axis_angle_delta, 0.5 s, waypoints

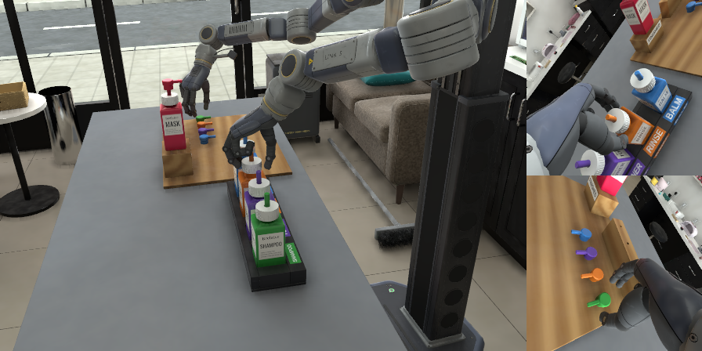R 495 -526 58, 0 0 -100, 74 68 0, 53, tips 15 13 124, 24 81 125, 6 81 125, -10 40 66, -22 39 59. L 466 101 153, -1 0 -100, -85 53 1, 48, tips 15 -15 124, 24 -78 126, 7 -79 125, -10 -40 66, -21 -39 59. Base. Camera 683 1043 627, -22 -86 -46, -96 26 -3

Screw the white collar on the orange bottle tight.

right position: 0.0 0.0 -0.1; thumb: 0.0 0.0 0.0; index: 0.0 0.0 0.0; ring: 0.0 0.0 -0.1; little: 0.0 0.0 0.0
left position: 0.3 -0.1 0.1; rotation: 0.01 -0.01 1.00 54.1; gripper: 4.8; thumb: 0.0 0.0 0.0; index: 0.1 0.0 0.0; ring: 0.0 0.0 -0.1; little: 0.0 0.0 0.0
base: 0.0 0.0 0.0
